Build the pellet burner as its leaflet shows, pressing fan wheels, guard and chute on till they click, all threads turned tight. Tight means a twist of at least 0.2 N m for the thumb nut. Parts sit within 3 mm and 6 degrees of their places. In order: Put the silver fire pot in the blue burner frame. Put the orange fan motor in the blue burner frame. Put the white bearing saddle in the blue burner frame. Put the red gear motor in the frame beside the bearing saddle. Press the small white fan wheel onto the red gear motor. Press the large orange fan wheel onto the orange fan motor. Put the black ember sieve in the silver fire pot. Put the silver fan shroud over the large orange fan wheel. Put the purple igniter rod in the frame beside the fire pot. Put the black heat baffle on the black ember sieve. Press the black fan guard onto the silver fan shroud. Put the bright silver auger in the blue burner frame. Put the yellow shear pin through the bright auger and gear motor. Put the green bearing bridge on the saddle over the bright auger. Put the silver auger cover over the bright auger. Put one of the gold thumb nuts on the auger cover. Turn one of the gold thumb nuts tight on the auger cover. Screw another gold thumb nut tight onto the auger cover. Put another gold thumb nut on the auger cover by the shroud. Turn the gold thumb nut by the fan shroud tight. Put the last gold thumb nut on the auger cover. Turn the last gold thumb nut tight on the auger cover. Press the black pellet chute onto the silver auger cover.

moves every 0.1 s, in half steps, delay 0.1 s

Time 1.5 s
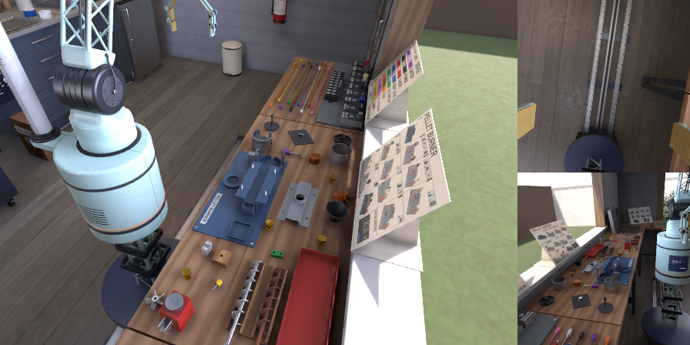C541 R425612611500600500596500472176e400455521

hold
R500502500
R500510500e500510500
R500522500e500522500
R498534499e498534499
R500540500e500540500
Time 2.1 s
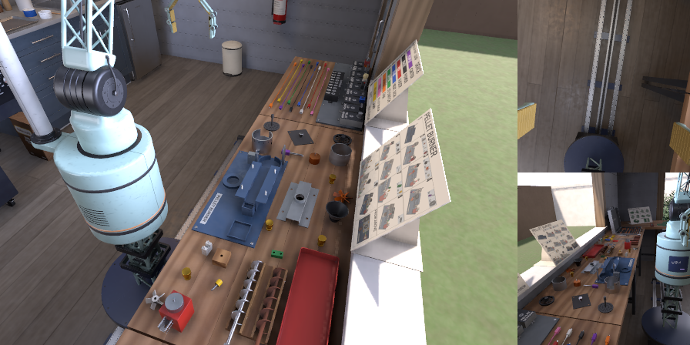C541 R425614611500600500596500472176e400457522

R500550500e501544503
R500552500e501546506
R500550500e501544503
R500544500e500542500
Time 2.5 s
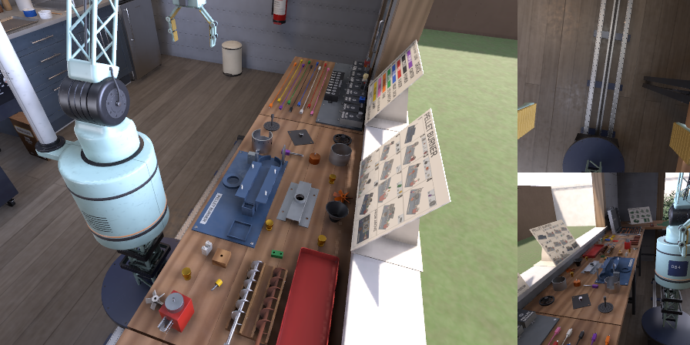C541 R425624611500600500596500472176e401466522

R500540500e499542497
R500540500e499542497
R500542500e500542500
R500542500e500542500
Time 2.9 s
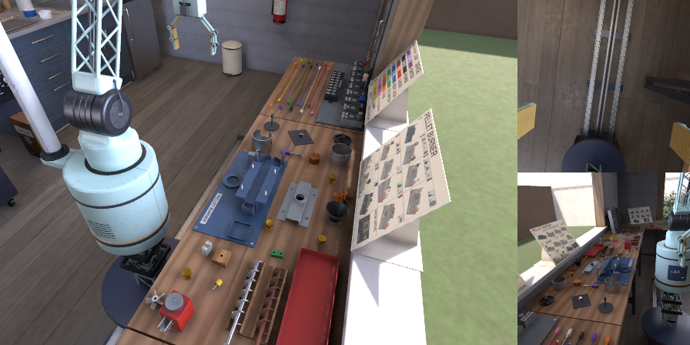C541 R425633611500600500596500472176e401475522

R500544500e500542500
R500540500e498542499
R500542500e500542500
R500540500e498542499
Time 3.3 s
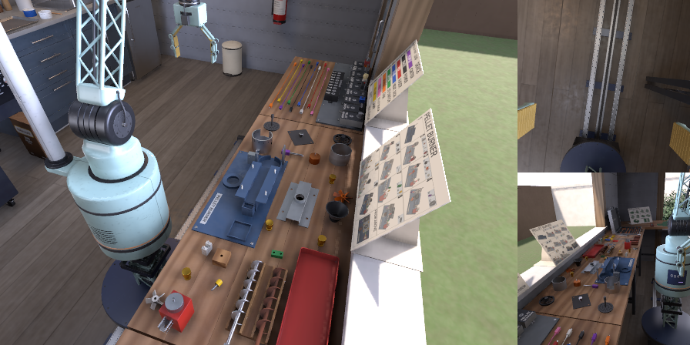C541 R425642611500600500596500472176e401484522

R500542500e500542500
R500542500e500542500
R500544500e500542500
R500542500e498542499
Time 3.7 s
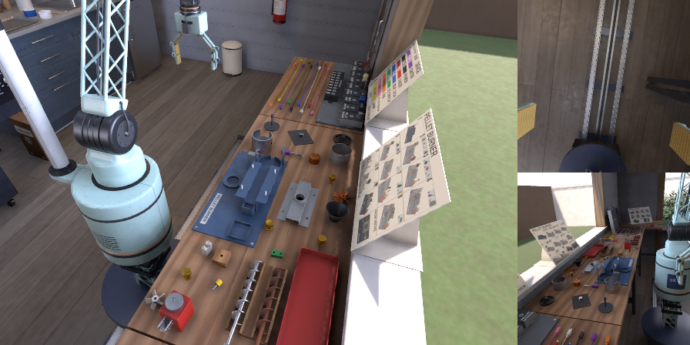C541 R425651611500600500596500472176e401493522

R500542500e500542500
R500540500e500542500
R500542500e500542500
R500538500e499540497
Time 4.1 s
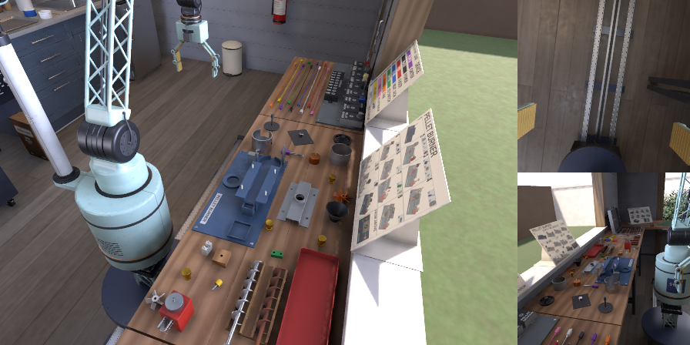C541 R425660611500600500596500472176e401501522

R500530500e498538492
R500516500e497526493
R500506500
hold
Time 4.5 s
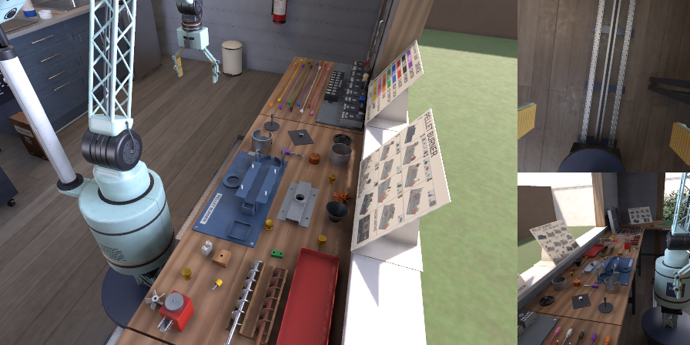C541 R425666611500600500596500472176e400509521

hold
hold
hold
R504488493500500500460
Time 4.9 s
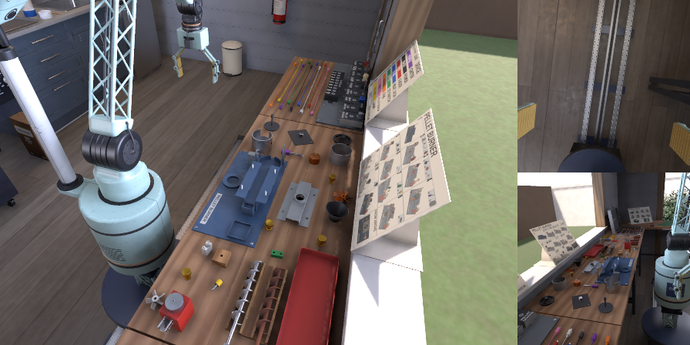C541 R425666611500600500596500472176e400509522

R515478486500500500460
R530478470500500500460
R546492456500500500460
R567500437500500500460
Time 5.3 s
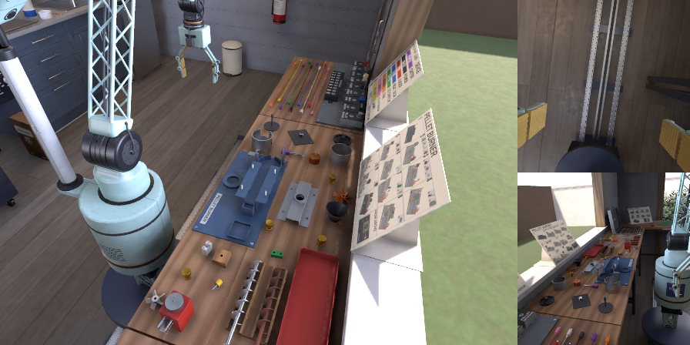C541 R429663607500600500596500472148e401507518

R580500424500502500464
R589502415
R590502414
R590502414
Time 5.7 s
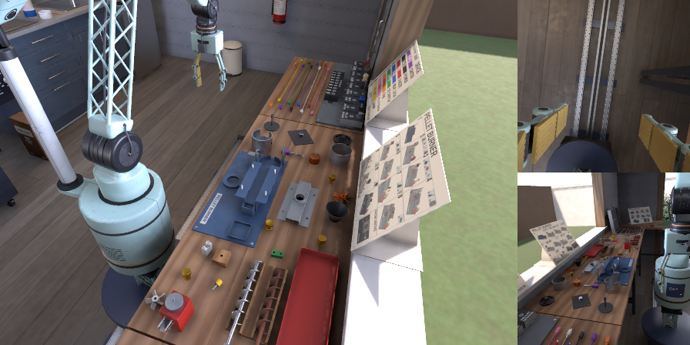C541 R446663591499600501596502471105e406504508

R590502414
R592502415
R590502414496502495500
R591502412
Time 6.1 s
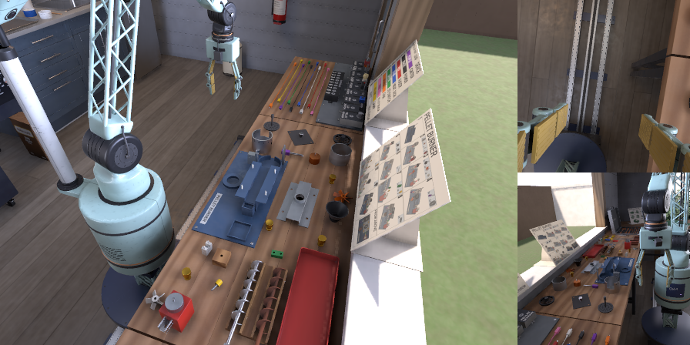C541 R464663573498600502596503471105e413502499

R590502414
R591504412
R590504414495502497500
R592504415
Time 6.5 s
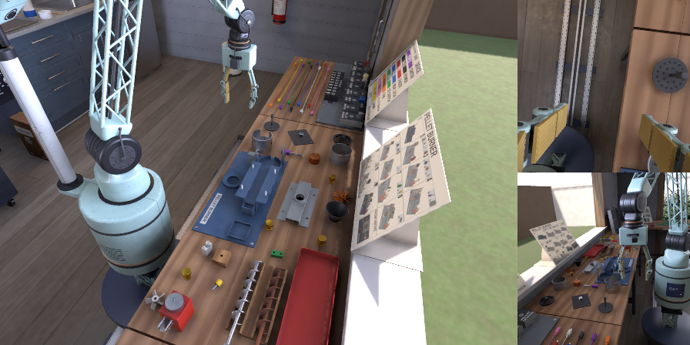C541 R483664554498600502595502470105e419502491

R590502416
R583502421
R575502428
R565504440
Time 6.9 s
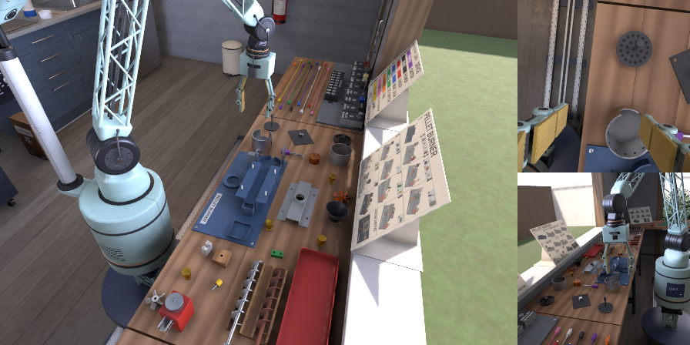C541 R500664537498600502595503469105e427503485

R552504451
R536506464
R526508476496502495500
R512508489
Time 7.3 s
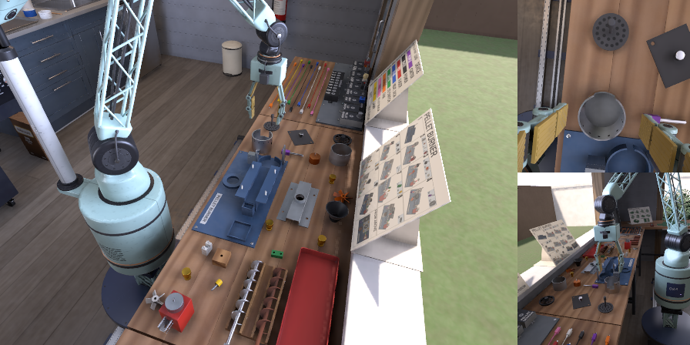C541 R510665527498600502595502469105e432504482

R505504496
hold
hold
R495516497
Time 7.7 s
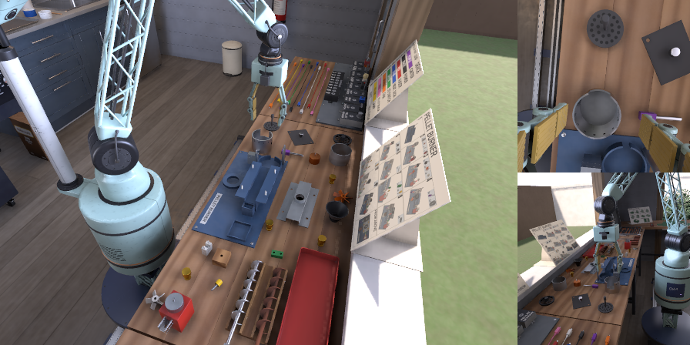C541 R511666527500600501595500469105e433504482

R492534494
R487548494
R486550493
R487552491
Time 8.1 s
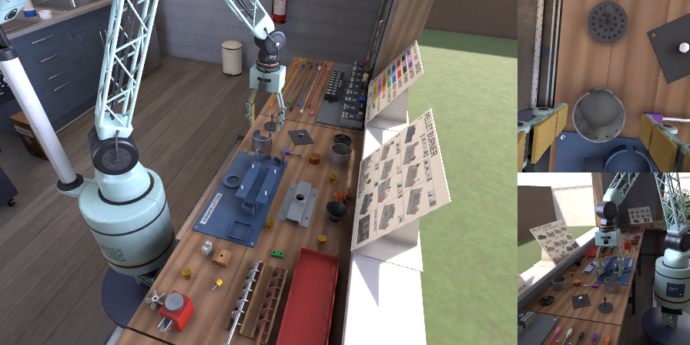C541 R509673525500600500595500469105e435505484

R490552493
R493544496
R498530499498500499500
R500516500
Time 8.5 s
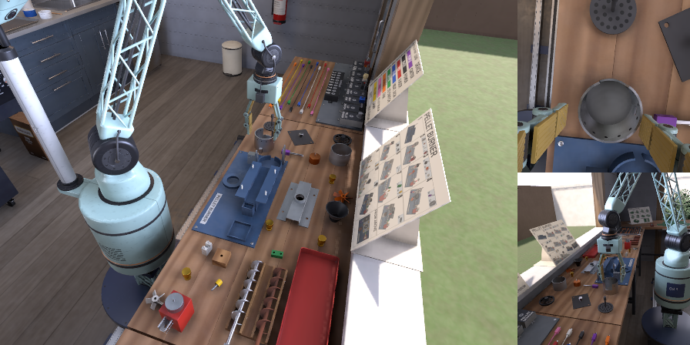C541 R508683524500600500595500469105e441508487

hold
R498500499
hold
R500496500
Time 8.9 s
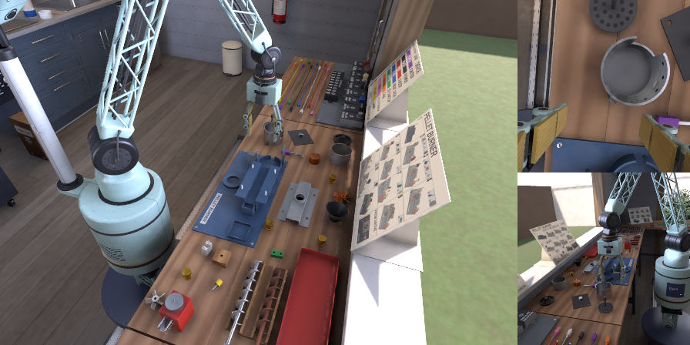C541 R507684524500600499595500469105e442508488

R500482500
R500468500
R500464500
R500470500
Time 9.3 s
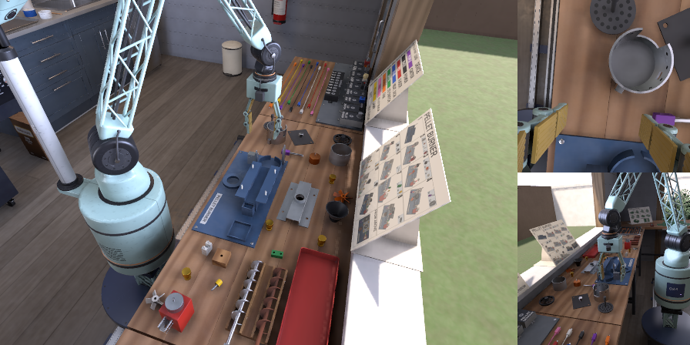C541 R507680524501600500595499469105e439507486

R500482500
hold
R502500501
hold
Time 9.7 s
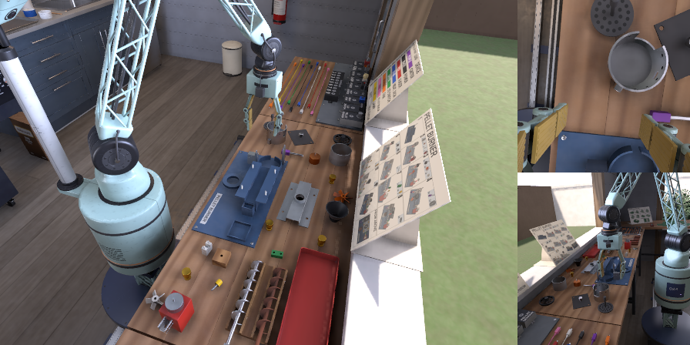C541 R507677524501600500595499469105e437506485

R500498500
R504490505502502501500
R509480511502506501500
R522484525500514500500
